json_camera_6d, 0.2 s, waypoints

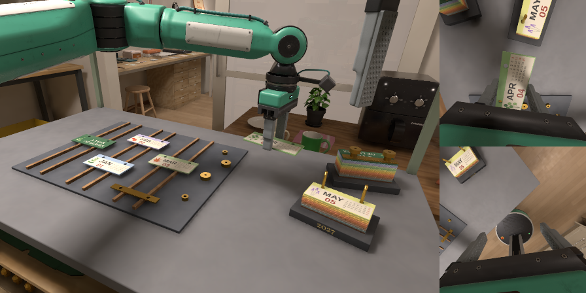R 157 -24 187, -4 90 43, 51 39 -77, 110. L 126 -15 624, -4 90 43, -57 33 -75, 57. Base. Camera 387, 4 -90 -43
{"right": {"position": [0.157, -0.024, 0.187], "rotation": [0.857, -0.191, 0.479, 0.515, 0.385, -0.766], "gripper": 0.110}, "left": {"position": [0.126, -0.015, 0.624], "rotation": [0.820, 0.274, -0.502, -0.571, 0.334, -0.750], "gripper": 0.057}, "base": [0.000, 0.000, 0.000]}

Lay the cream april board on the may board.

{"right": {"position": [0.157, -0.024, 0.187], "rotation": [0.857, -0.192, 0.479, 0.515, 0.386, -0.766], "gripper": 0.110}, "left": {"position": [0.172, 0.005, 0.585], "rotation": [0.805, 0.283, -0.521, -0.591, 0.324, -0.738], "gripper": 0.046}, "base": [0.000, 0.000, 0.000]}
